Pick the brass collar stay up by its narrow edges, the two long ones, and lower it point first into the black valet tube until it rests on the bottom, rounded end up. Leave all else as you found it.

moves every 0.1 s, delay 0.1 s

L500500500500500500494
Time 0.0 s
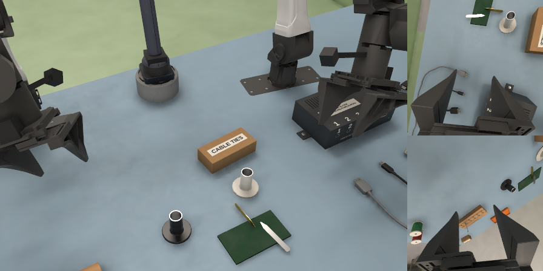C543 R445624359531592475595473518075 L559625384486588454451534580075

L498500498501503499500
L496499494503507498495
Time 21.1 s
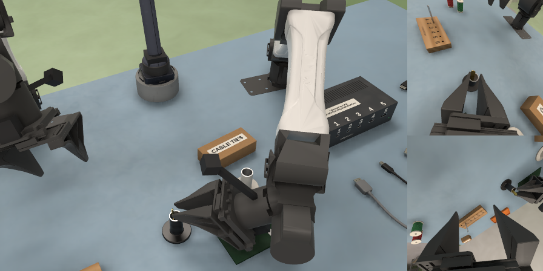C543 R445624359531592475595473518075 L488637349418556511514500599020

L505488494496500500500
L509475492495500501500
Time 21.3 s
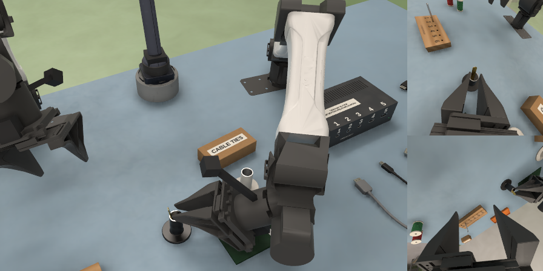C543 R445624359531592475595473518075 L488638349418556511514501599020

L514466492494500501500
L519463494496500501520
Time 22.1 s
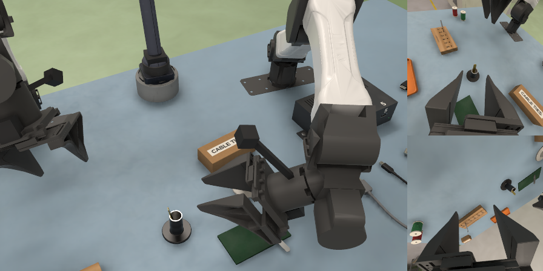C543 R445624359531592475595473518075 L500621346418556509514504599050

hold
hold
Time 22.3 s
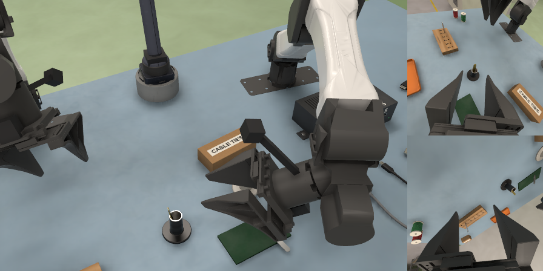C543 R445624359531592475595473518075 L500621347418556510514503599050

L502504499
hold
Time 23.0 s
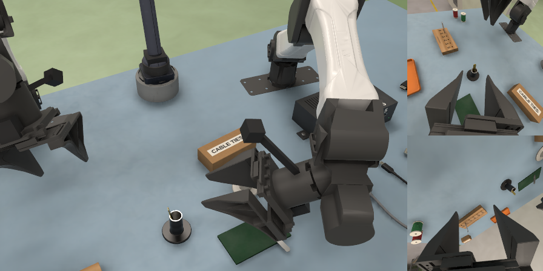C543 R445624359531592475595473518075 L500620347418556510514503599050

hold
hold
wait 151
done
